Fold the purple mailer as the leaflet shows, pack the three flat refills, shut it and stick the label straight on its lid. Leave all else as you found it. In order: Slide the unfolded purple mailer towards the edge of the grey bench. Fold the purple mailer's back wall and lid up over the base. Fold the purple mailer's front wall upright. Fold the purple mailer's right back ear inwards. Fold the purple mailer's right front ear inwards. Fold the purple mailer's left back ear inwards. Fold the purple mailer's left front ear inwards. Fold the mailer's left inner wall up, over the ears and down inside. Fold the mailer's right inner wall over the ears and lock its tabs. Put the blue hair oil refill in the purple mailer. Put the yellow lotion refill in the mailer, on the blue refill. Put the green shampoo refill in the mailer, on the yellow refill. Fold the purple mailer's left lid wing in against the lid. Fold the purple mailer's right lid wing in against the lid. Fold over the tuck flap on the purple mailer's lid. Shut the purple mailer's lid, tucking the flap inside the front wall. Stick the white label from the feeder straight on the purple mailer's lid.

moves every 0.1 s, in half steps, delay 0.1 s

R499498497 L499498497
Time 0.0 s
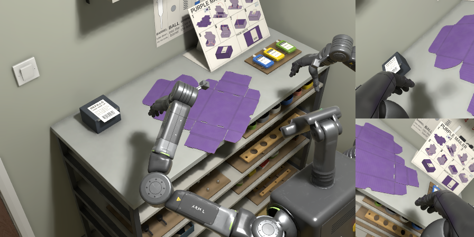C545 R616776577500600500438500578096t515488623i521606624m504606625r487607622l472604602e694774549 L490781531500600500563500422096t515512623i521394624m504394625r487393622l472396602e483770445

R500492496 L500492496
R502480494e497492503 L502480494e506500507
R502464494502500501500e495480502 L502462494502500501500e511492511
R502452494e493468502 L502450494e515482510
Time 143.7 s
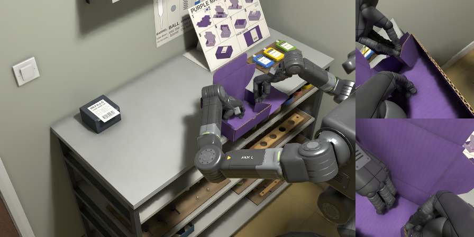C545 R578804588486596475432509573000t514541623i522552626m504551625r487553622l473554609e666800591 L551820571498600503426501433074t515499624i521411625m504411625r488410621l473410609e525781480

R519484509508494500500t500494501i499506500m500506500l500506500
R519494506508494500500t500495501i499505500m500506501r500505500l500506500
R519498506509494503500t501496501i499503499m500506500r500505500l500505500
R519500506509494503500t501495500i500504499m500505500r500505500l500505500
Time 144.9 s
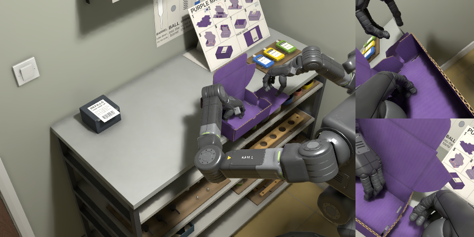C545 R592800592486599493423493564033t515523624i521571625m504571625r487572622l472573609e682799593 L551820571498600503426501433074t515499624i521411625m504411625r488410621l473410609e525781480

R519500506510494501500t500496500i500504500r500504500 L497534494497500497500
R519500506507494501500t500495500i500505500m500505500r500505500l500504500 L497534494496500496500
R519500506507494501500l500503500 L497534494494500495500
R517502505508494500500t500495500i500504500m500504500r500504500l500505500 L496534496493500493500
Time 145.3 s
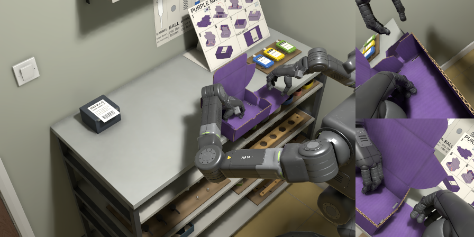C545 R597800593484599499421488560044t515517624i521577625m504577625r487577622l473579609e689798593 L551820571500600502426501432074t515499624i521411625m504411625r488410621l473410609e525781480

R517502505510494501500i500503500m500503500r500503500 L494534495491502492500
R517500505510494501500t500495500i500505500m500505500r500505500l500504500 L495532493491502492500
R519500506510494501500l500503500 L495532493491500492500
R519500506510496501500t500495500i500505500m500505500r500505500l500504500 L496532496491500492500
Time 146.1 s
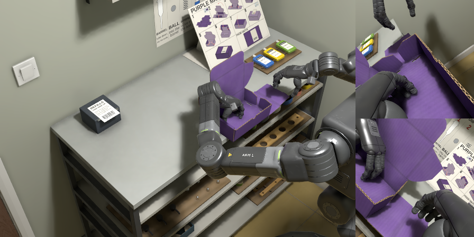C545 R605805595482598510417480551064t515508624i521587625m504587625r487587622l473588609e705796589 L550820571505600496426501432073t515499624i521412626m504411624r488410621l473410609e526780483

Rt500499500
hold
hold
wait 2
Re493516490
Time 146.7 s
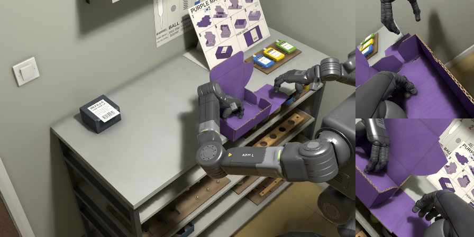C545 R605808595482598511416479551067t515506624i521588625m504588625r487588622l473588609e707796589 L551820571505600496426501432073t515499624i521412626m504411624r488410621l473410609e526780483

Re484536477
Re476548467
Re478542468
R496502502
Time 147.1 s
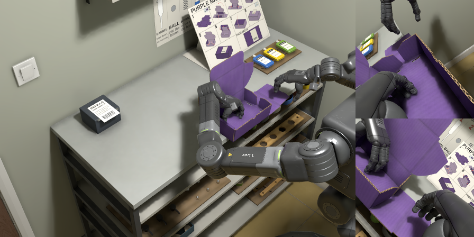C545 R605808595482598511416479551067t515506624i521588625m504588625r487588622l473588609e703804583 L550820571505600496426501432073t515499624i521412626m504411624r488410621l473410609e526780483

hold
hold
R500504500
R522528493501492501500
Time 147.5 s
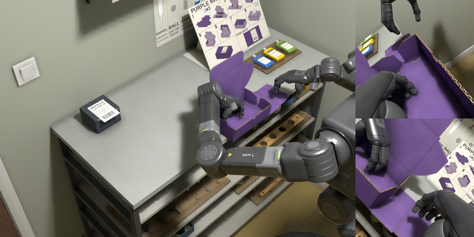C545 R606808595482598511416479551067t515506624i521588625m504588625r487588622l473588609e703805582 L550820571505600496426501432073t515499624i521412626m504411624r488410621l473410609e526780483

R548556484502484504500t500498500i500502500m500502500r500502500l500504499
R560570476506484511500
R555568470511490518500
R541572467512496522500t500498500i500501500m500502500r500502500l500502500
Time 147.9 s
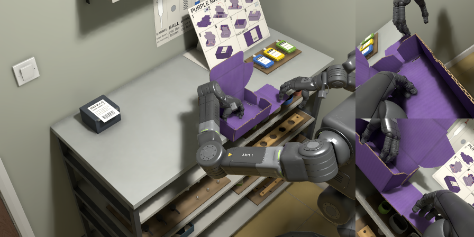C545 R616820591473595513414470542070t515504624i521590625m504589625r487590622l473591608e726800570 L551820571505600496426501432073t515500624i521412626m504411624r488410621l473410609e526780483

R524580471511502521500i500501500
R509592481508508518500 Lt500491500
R497596492506512511500
R479580508505514507500
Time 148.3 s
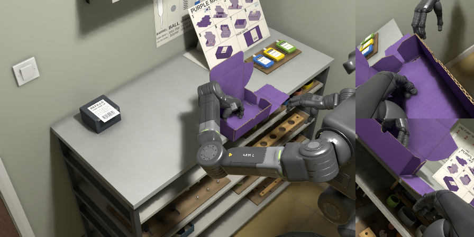C545 R619837587462590520420457543072t515503624i521590625m504591625r487592622l473591608e732806547 L551820571505600496426501432073t515499624i521412626m504410624r488410621l473410609e527780483

R464556524502512504500 Lt500492501
R455530537500510503500 Lt500494501i500499500m500501501
R455514543500508500500
R467504530 Lt500495501
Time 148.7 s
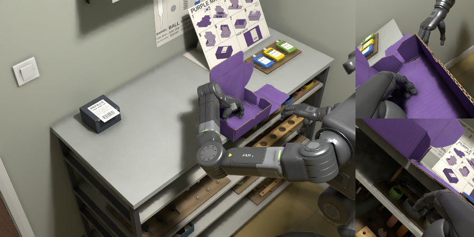C545 R613845592462589524425455548072t515503624i521590625m504591625r487592622l473591609e722815544 L551820571505600496426501432073t515500624i521412626m504411624r488410621l473410609e527780484

R485498513 Li500499500m500500502
R497490503
R500476503499500499500 Lt500493501i500500499
R502450504497494494500 Lt500490501i500502500
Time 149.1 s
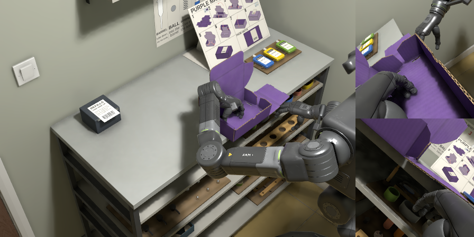C545 R610843594462589524425455548073t515503624i521590625m504591625r487592622l473591609e720816546 L551820571505600496426501432074t515500624i521411626m503411624r488410621l473409609e527780484

R503424506495488490500 Lm501501501
R505422507492478488500 Lt501491500m501501501
R503436506491472483500 Lt500492500
R503450506491468483500 Li500499500m500501501
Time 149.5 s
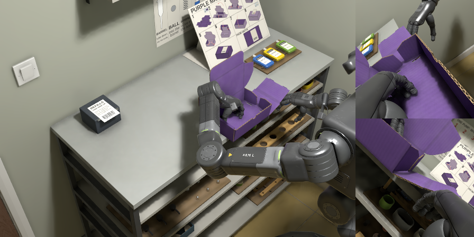C545 R612829595467593516416464540072t515503624i521590625m504591625r487592622l473591609e724805565 L550820571505600496426501432073t515499624i521413626m504411624r488410621l473409609e527780483

R501454501494466486500 Lt500493501
R500458503495464487500 Lt500494501i500498500m500500502
R497460503497464486500 Lt500495501
R493460505497466486500
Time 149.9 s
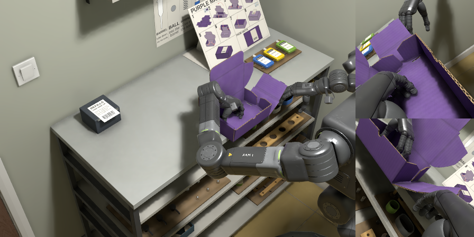C545 R613822595473596507406473521072t515503624i521590625m504591625r487592622l473591609e725787582 L551820572505600496426501432074t515500624i521412626m504411624r488410621l473409609e527780483

R492462503498466487500
R489464503498464490500 Lt500492501i500501500
R485468505498464493500 Lt500491501
R482470508500464494500m501501500 Lm500500501
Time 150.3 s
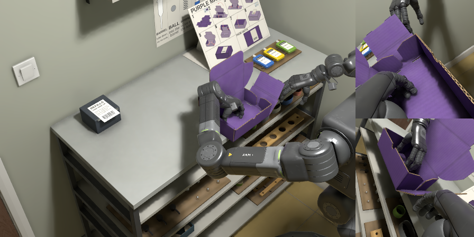C545 R612815595481598500402481498072t515503624i521590625m504590625r487592622l473591609e720781590 L551820572505600496426501432074t515500624i521412626m504411624r488410621l473409609e527780483

R479472508500462494500
R476474508500462497500
R473474508500462497500 Lt500492501
R472476507500464497500
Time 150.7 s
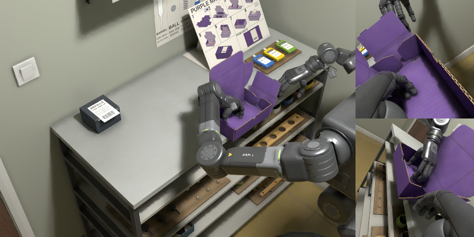C545 R608809597484599495406484469072t515503624i521590625m505591625r487592622l473591609e710784595 L551820572505600496426501432073t515500624i521412626m504411624r488410621l473409609e526780483

R469474507500464497500
R463474504499464501500
R459474503499464504500
R453476500496464504500m499501499 Lt500491501
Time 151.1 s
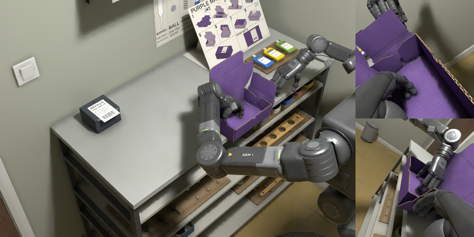C545 R603804597485599491416483449072t515503624i521590625m505591625r487592622l473591609e696786599 L551820572505600496426501432073t515500624i521412626m504411624r488410621l473409609e526780483

R453476498496464504500 Li500501500
R466484498497476503500
Rm500502500
L497532492t500491500
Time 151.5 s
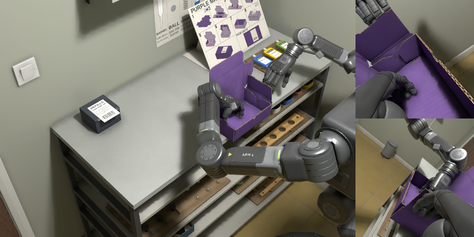C545 R596800597485598486428480433072t515503624i521590625m504590625r487592622l473591609e685786601 L550820572505600495426501432073t515499624i521413626m504411624r488410621l473409609e527780484

R497500500
Rm500502501
Lt500492501
Lt500493501i500499500
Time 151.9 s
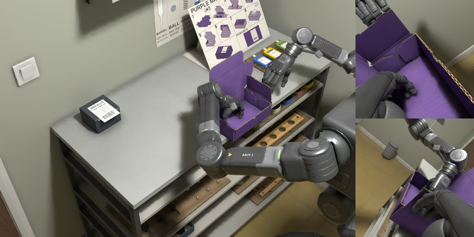C545 R596800597485598486428480434073t515503624i521590625m504592626r487592622l473591609e685786601 L550820571505600496426501432073t515500624i521412626m504411624r488410621l473409609e526780483

R496500499 Lt500494501m500500502
Rm500500499 Lt500495501
Rm500500499
Li500499500
Rm500501500 Lt500494501
Rm500501501 Lt500492500i500501500m500500501
R490488499 Lt500490500i500502500
R476464497 Lm500501501
R459458492503502497500 Lt500491501m500501502
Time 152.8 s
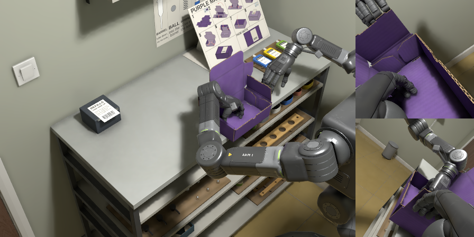C545 R595798596485598486428480434073t515503624i521590625m504591626r487592622l473591608e683785602 L550820571505600496426501432073t515499624i521412626m504410624r488410621l473409609e526780483

R443478485504502496500 Lt500493501i500499500m500501502
R439504484505502494500t500501500m500499500r500499500 Lt500494501
R440518488507502493500 Lt500495501m500500502
R447524492510504490500t500502500i500499500r500497500l500499500
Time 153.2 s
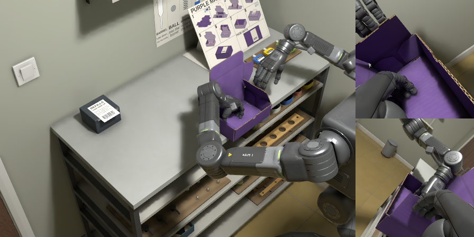C545 R583796594489599490426485434071t515503624i521589625m504590626r487591622l473591608e672783603 L550820572505600496426501432074t515500624i521412626m504411624r488410621l473409609e526780483

R452526493511504488500t500506500i499497500m500498499
R461526492512502487500t500513500i499494500m500497499r500496500l499498500 Lt500494501
R471528490512500487500t501520499i499490500m500494499 Lt500493500i500501500m500500501
R480526489511500488500t501518499i500490500m500493500r500496500l499499499 Lt500492500
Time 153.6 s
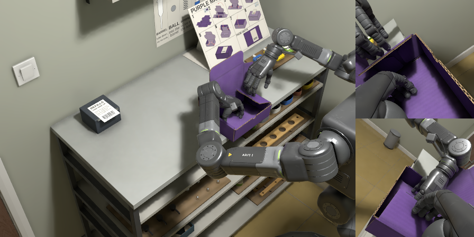C545 R577800592496600497425495434058t515513624i521584625m504587625r487588622l473586610e663782602 L550820572506600496426501432074t515500624i521411626m504411624r488410621l473409609e526780483

R487526491t500494500i500501500m500497501
R490524493t499490501i500501500m500497501r500496500l499502499 Lt500494501
R493526496i500503500r500496500l499501498 Li500499500
R493526496t499500500i500498500m500496500r500495500l500495499 Lt500495501
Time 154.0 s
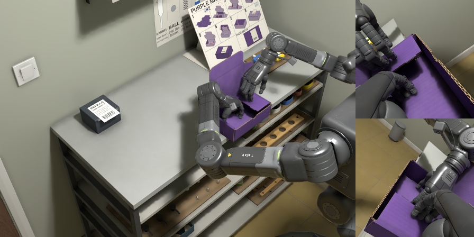C545 R574805590500600500425500434051t515514625i521580625m504580625r487583622l473583611e661783601 L550820571505600496426501432073t515499624i521412626m504410624r488410621l473409609e526780483

R494528497t500502500 Lt500495501
R496530499t500504500i500496500m500498501r500496500l499503499 Lt500496501m500500502
R499526501t500505500m500500501r500497500l499500499 Li500499500
R500522503t501513498i500494499m500498500r500495500l499497499 Lt500494501
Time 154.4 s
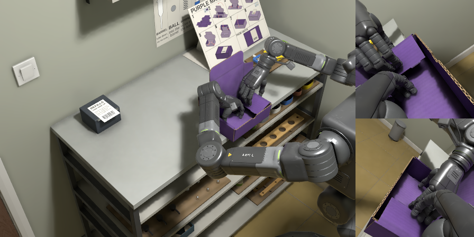C545 R573809590500600501425500434046t515516625i521577625m504576625r487578622l473581610e662786600 L550820571505600496426501432074t515499624i521411626m504411624r488410621l473409609e526780483

R500520503t501511498m500498500r500494500l500493500 Lt500492500i500501500m500501501
R500518503t500507499i500497500m500497500r500495500l500494500 Lt500489500i500503500
R500516503t500506499i500498500m500497500r500496500
R500514503t500508499i500497500m500496500r500497500l500497500 Lt500490501i500501500
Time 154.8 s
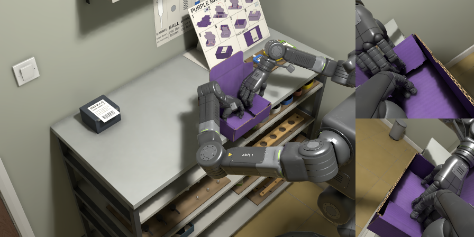C545 R574813590500600501425500434037t515521624i521572625m504574625r487571622l473573609e662787600 L550820571505600496426501432073t515499624i521413626m504410624r488410621l473409609e526780483

R502512504t501510499i500497500r500497500l500498500 Lt500492501
R503510506t501510499i500496500m500497500l500498500 Lt500494501i500499500m500501502
R503506506t501511498i500495499m500496499r500497499l500497500
R503504506t501512498i500494499m500495499r500496499l500497500 Lt500495501i500498500
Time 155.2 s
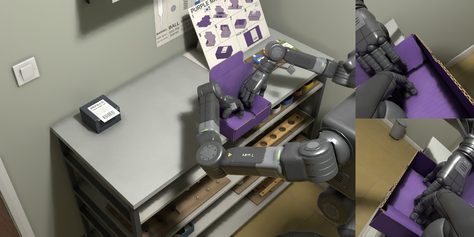C545 R575814591500600501425500434030t515525624i521570625m504571625r487569622l473571609e663787599 L550820571505600496426501432073t515499624i521413626m504410624r488410621l473409609e526780483

R503504506t501512498i500493499m500495499l500497500
R503502506t501511498i500493499m500495500 Lt500495500m500500501
R502500504t501512497i500493498m500495499r501497499l500497500 Lt500494500
R502500504t501512497i500492498m500494499r500498500l500497500 Lt500492501i500501500
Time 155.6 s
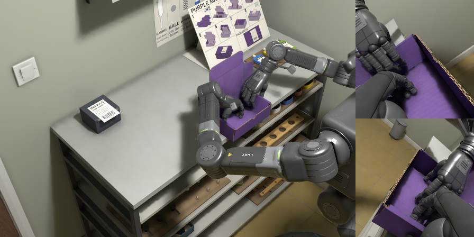C545 R576815592500600501425500434019t515532623i521565624m504566625r487566621l473567609e664787600 L550820572505600496426501432074t515500624i521411626m504411624r488410621l473409609e526780483

R500498503t501513496i500492498m500494498l500496500 Lt500493501
R502496504500498500500t501513496i499491498r500499500 Lt500494501
R500496506500496500500t501514495m500494498r500498500l500498500 Lt500495501i500499500
R502496507t501515495i499489497m500493498
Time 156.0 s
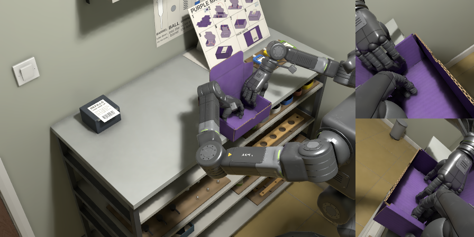C545 R577815593500600500425500433014t515534623i521563624m504564624r487565621l473563609e665787600 L550820571505600496426501432073t515499624i521412626m504410624r488410621l473409609e526780483

R502496507500498500500t501516495i500488497m500492498r500497499l500499500
R503496508500498500500t501517494i500487496r500497499l500499500 Lt500494501
Rt501518493i500486495m501491497r500497499l500498500 Lt500492501i500502500
Rt501518493i499485495m501490497l500497500 Lt500491500m500501501
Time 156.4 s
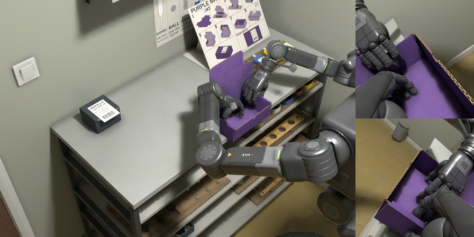C545 R577815593500600500427500432010t516537622i521562625m504562625r487563621l473562609e665787600 L550820571505600495426501432073t515499624i521411626m504410624r488410621l473409609e526780484

Rt501518493i499485495r501497499 Lt500490500i500502500
R499494501t501518493
Rt501519492i500487495m500492497r500499500l500498500 Lt500492501
Rt501520492i500486495 Lt500494501i500499500
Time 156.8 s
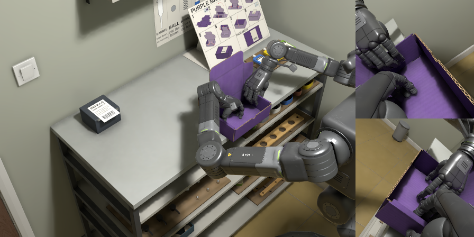C545 R577814594500600500427500432004t516539622i521558624m504559624r488560620l473559609e665787600 L550820571505600496426501432073t515499624i521412626m504410624r488410621l473409609e526780483

Rm500491497r500499500 L498526493t500495501m500501502
Ri499485494r500498500 L503490491
Rt501521491i498484494m501490496l500498499 L508446488t500496501i500499500e487474496
L514402491t499500500i500498500m500501501
L517384491501498499500t500500499i500501500m500502500r500502500l500501500
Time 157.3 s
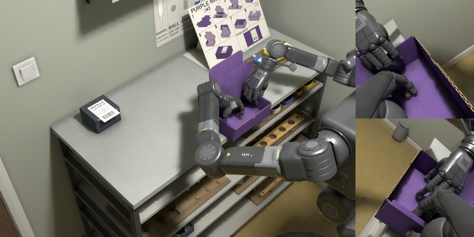C545 R577814595500600500427500432004t515539623i521557625m504557625r488559621l473558609e665787600 L551811570506600494426501432069t515495625i521411626m504410626r488410621l473409609e524776483

L519412488508488500500t500499500i500501500m500501500
L519446488515478498500t500491500i500505500m500503500r500504500l500503500
L517474491520472496500t500496500i500503500m500504500
L518486492521470498500t500496500m500502500r500505500l499501499
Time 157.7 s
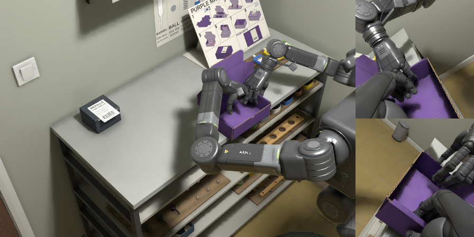C545 R577814594500600500427500432004t515538623i520557625m504557625r488559620l473557609e665787600 L555798569507600504436508424061t515490625i521415626m504414626r488413621l474416611e521773477

L518492492523470499500t501487499i500507500m500505500l499499499
L518494492523470499500t500497500i500503500r500504500l499497498
L518494492521470498500i500504500m500505500r500504500l499496498
L521494492521470498500t500498500i500502500m500502500r500505500l499501498
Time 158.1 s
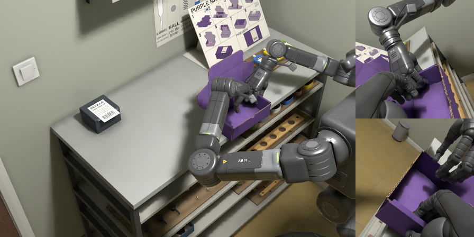C545 R577814594500600500427500432004t515538623i520557625m504557625r488559620l473557608e665787600 L558797569506598519451519415050t516483624i521419626m504418626r488418621l474418611e520777468

L521496492523470499500t500499500m500502500r500501500l499498499
L521496492523470499500t500498500r500505500l499499498
L520496494523470499500t500490498i500507499m500505499l500504499
L520496494523470499500t500497500i500505500m500505500l500501499
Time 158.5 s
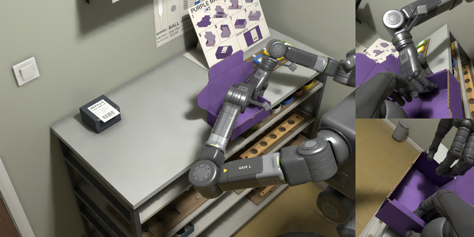C545 R577814594500600500427500432004t515538623i520557625m504557625r488559620l473557608e665787600 L562796568500593536472535410044t515481624i521423625m504421625r488424622l473419609e522783462

L520496494523470499500t500498500i500505500m500505500r500504500l500504500
L521496495521470498500t499499501i500505500m500505500r500505500l500505500
L521494495523470499500i500505500m500505500r500505500e537556499
L521494495523468499500t500497500i500505500m500505500r500505500l500505500e543560501
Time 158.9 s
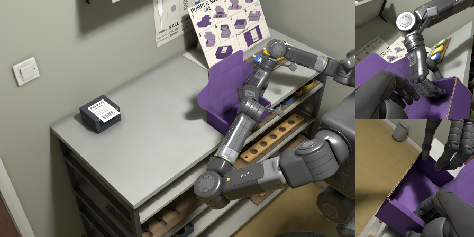C545 R577814594500600500427500432004t515538623i520557625m504557625r488559620l473557608e665787600 L566795567492586550492549413033t515477624i521430625m504428625r488429622l473424609e528794460

L521496495523468499500t500496500i500504500m500505500r500504500l500505500e551566507
L523496496524468498500t501494499m500501500r500505500l500508500e561570510
L524496498525466499500t501485496i500507498m500503499e570570513
L527496500524466501500t500498500i500504500m500504500r500503500l500502500e577568517
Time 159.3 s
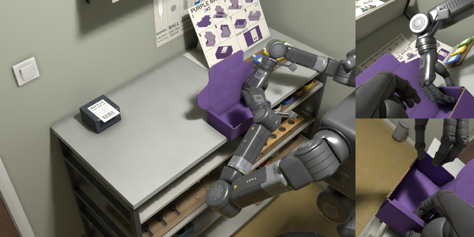C545 R577814594500600500427500432004t515538623i520557625m504557625r488559620l473557608e665787600 L569794567483579559509561421024t515472624i521434625m504432625r488434622l472431609e540807462

L528498505524466501500t499500501i500503500r500504500l500504500
L530500512523468499500t499502502i500502501m500504501r500505500l500505500
Rt500521491r500499500 L536504528520472499500t500498501i500504500m500505500l500505500
L547508549517476499500t500496500m500505500
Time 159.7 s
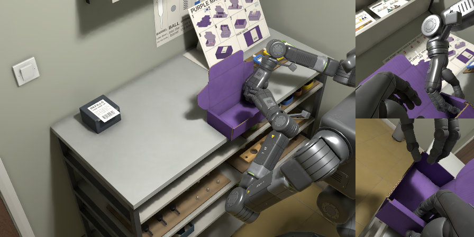C545 R577814594500600500427500432004t515538623i520557625m504557625r488558620l473557608e665787600 L574794569470569566526572436016t515469624i521439625m504437626r488440622l472437609e557819467

L554514572510484501500t501493498i500504499m500502499e576516571
L554518583504494501500t500499500i500501500m500501500e557500574
L536512561t500498500i500501500m500501500
Lt500494498i500503499m500502499
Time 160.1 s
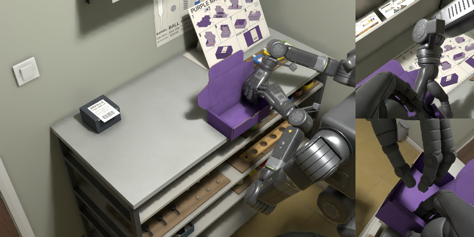C545 R577814594500600500427500432004t515538623i520557625m504557625r488558621l473557608e665787600 L584797584463565567532576443008t515464624i521442625m504441625r488441621l472438609e570821481

Lt500501500i500499500m500501500
hold
Rr500498500 Lm500499501
L501498499
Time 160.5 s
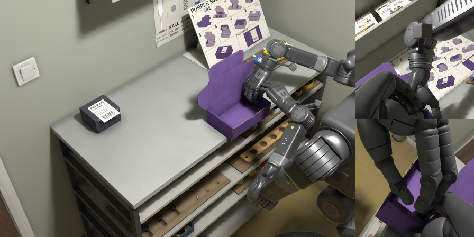C545 R577814594500600500427500432004t515538623i520557625m504557625r488558621l473557608e665787600 L585797585463565567532576443008t515464624i521442625m504442625r488441621l472438609e570821481

B501500500
Rr500497499 B508500500
B521499501
B534497501
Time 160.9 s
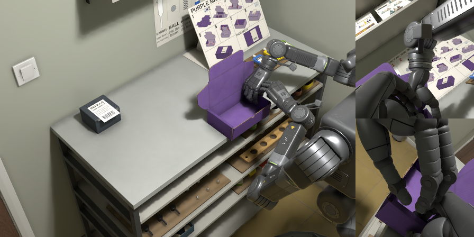C545 R576814595500600501427500432004t515538623i520557625m504557625r487557621l473557608e662787603 L585796586463564567531576444009t515465624i521441625m504441626r488441621l472438609e568821484

B540497501
B537498500
B525498500
hold
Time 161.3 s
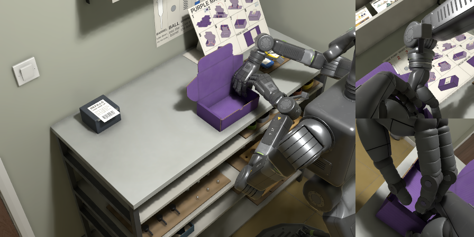C545 R563814610500600499427500432004t515538623i520557625m504557624r487557621l473557608e653786615 L572798602464565566532576443009t515465624i521441625m504441626r488441621l472438609e558821496

hold
hold
hold
hold
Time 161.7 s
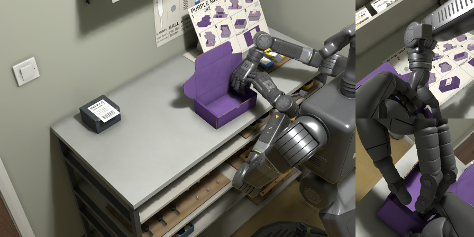C545 R566814608500600501427500432004t515538623i520557625m504557624r487556621l473557608e653787615 L574796599463564567531576444009t515465624i521441625m504441626r488441621l472438609e559821495

Rt499521492
hold
hold
hold
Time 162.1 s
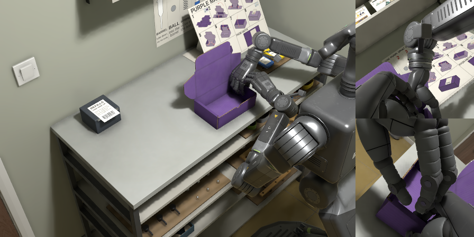C545 R565814609500600500427500432004t515538624i520557625m504557624r487556621l473557608e653787615 L573797600463565567532576443009t515465624i521441625m504441626r488441621l472438609e558821496

hold
hold
R498504496501502499500 L497510494500506500500
R498510496501504499500 L497520492501512501500
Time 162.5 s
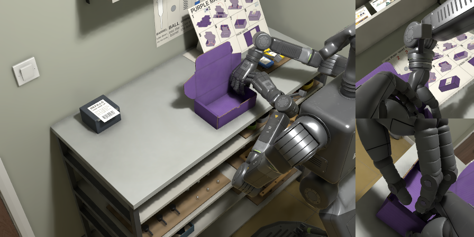C545 R565814609500600500427500432004t515538624i520557625m504557624r487556621l473557608e653787615 L573797600463565567532576443009t515465624i521441625m504441626r488441621l472438609e558821495

R497516494503506497500 L497518492501510501500
R497522494
R498528496501504496500
R498532496501504496500t500523490i500488495r501498499 L497502500
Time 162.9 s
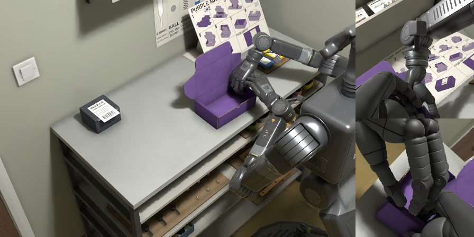C545 R565815609501600502424502435004t514537624i520555624m505555624r487556620l473557608e653787615 L573800599467564569528577442009t515465624i521441625m504441626r488441621l472438609e555821492

R498530496501504496500t504527487m500495498r501499500 L496512502
L494522500
L496528499
L494534497
